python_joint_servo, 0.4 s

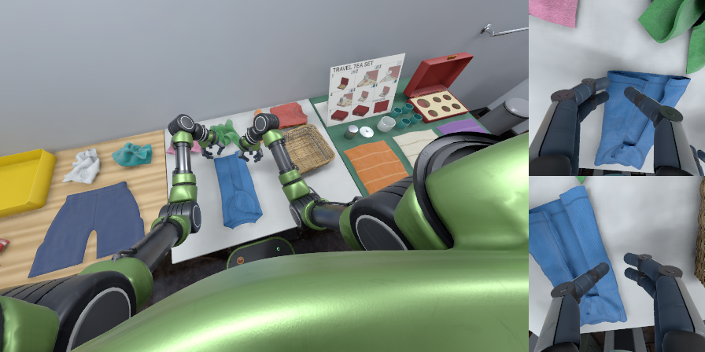R joints -9 14 98 39 -97 115, 540 -79 869, -1 0 -100, -11 -99 0, 20, tips 0 -19 146, 12 18 147, -12 18 146. L joints -7 27 75 39 -92 106, 629 88 848, 0 0 -100, 7 -100 0, 20, tips 0 19 145, 12 -18 147, -12 -18 147. Torso joints 618. Base. Camera 94 -17 1602, 42 -12 -90, -27 -96 0
right.servo_j([-0.158, 0.236, 1.706, 0.677, -1.696, 2.012])
right.gripper.move(0.020)
right.move_thumb(0.000, -0.019, 0.146)
right.move_index(0.012, 0.018, 0.147)
right.move_middle(-0.012, 0.018, 0.146)
left.servo_j([-0.115, 0.463, 1.310, 0.682, -1.603, 1.841])
left.gripper.move(0.020)
left.move_thumb(0.000, 0.019, 0.145)
left.move_index(0.012, -0.018, 0.147)
left.move_middle(-0.012, -0.018, 0.147)
torso.move(0.618)
base.move(0.000, 0.000, 0.000)

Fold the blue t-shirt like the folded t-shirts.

right.servo_j([-0.177, 0.432, 1.363, 0.673, -1.596, 1.898])
right.move_thumb(0.000, -0.020, 0.145)
right.move_index(0.012, 0.018, 0.146)
left.servo_j([-0.099, 0.464, 1.286, 0.687, -1.607, 1.800])
